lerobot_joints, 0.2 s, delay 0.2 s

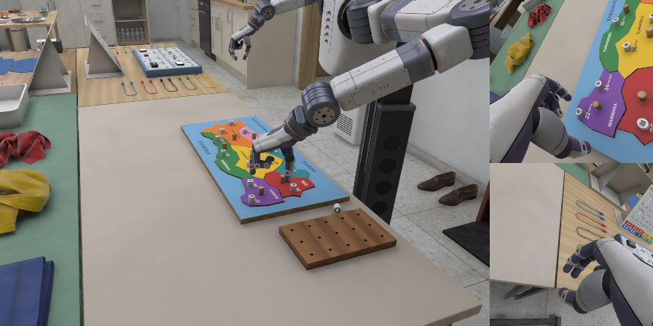R joints 69 108 -83 122 -106 40 -157, 400 -479 169, 0 0 -100, 100 0 0, 23, tips 15 28 124, 24 66 125, 6 66 125, -10 40 66, -21 40 59. L joints 70 113 -101 120 105 -26 -34, 331 468 97, 1 -1 -100, -91 41 -2, 49, tips 15 -3 124, 15 -91 126, 6 -43 75, -10 -40 66, -21 -39 60. Torso joints 699. Base. Camera 406 1294 549, -2 -89 -46, -100 1 1
{"right_j1.pos": 68.6, "right_j2.pos": 107.8, "right_j3.pos": -83.5, "right_j4.pos": 122.2, "right_j5.pos": -106.1, "right_j6.pos": 39.7, "right_j7.pos": -157.1, "right_grip.pos": 24, "right_thumb_x.pos": 15.1, "right_thumb_y.pos": 28.0, "right_thumb_z.pos": 123.9, "right_index_x.pos": 24.3, "right_index_y.pos": 65.8, "right_index_z.pos": 124.8, "right_middle_x.pos": 6.4, "right_middle_y.pos": 65.7, "right_middle_z.pos": 124.9, "right_ring_x.pos": -10.2, "right_ring_y.pos": 40.1, "right_ring_z.pos": 66.1, "right_little_x.pos": -21.3, "right_little_y.pos": 39.6, "right_little_z.pos": 59.0, "left_j1.pos": 70.2, "left_j2.pos": 112.8, "left_j3.pos": -101.3, "left_j4.pos": 119.5, "left_j5.pos": 105.4, "left_j6.pos": -25.7, "left_j7.pos": -34.5, "left_grip.pos": 51, "left_thumb_x.pos": 15.0, "left_thumb_y.pos": -3.2, "left_thumb_z.pos": 124.5, "left_index_x.pos": 14.9, "left_index_y.pos": -90.6, "left_index_z.pos": 125.6, "left_middle_x.pos": 6.0, "left_middle_y.pos": -43.4, "left_middle_z.pos": 74.6, "left_ring_x.pos": -9.7, "left_ring_y.pos": -40.2, "left_ring_z.pos": 66.1, "left_little_x.pos": -21.0, "left_little_y.pos": -38.7, "left_little_z.pos": 59.7, "t1.pos": 699.0, "forward.pos": 0.0, "left.pos": 0.0, "turn_left.pos": 0.0}

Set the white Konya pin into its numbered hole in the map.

{"right_j1.pos": 68.6, "right_j2.pos": 107.8, "right_j3.pos": -83.5, "right_j4.pos": 122.2, "right_j5.pos": -106.1, "right_j6.pos": 39.7, "right_j7.pos": -157.1, "right_grip.pos": 24, "right_thumb_x.pos": 15.2, "right_thumb_y.pos": 27.5, "right_thumb_z.pos": 124.0, "right_index_x.pos": 24.4, "right_index_y.pos": 65.9, "right_index_z.pos": 124.8, "right_middle_x.pos": 6.3, "right_middle_y.pos": 66.5, "right_middle_z.pos": 124.9, "right_ring_x.pos": -10.3, "right_ring_y.pos": 40.0, "right_ring_z.pos": 66.1, "right_little_x.pos": -21.0, "right_little_y.pos": 39.6, "right_little_z.pos": 59.1, "left_j1.pos": 69.4, "left_j2.pos": 129.1, "left_j3.pos": -112.6, "left_j4.pos": 127.6, "left_j5.pos": 107.1, "left_j6.pos": -17.8, "left_j7.pos": -42.8, "left_grip.pos": 27, "left_thumb_x.pos": 14.9, "left_thumb_y.pos": -19.7, "left_thumb_z.pos": 124.6, "left_index_x.pos": 14.9, "left_index_y.pos": -72.1, "left_index_z.pos": 125.8, "left_middle_x.pos": 5.9, "left_middle_y.pos": -43.5, "left_middle_z.pos": 74.6, "left_ring_x.pos": -9.7, "left_ring_y.pos": -40.2, "left_ring_z.pos": 65.8, "left_little_x.pos": -20.7, "left_little_y.pos": -38.7, "left_little_z.pos": 59.7, "t1.pos": 699.0, "forward.pos": -0.1, "left.pos": 0.1, "turn_left.pos": 0.0}
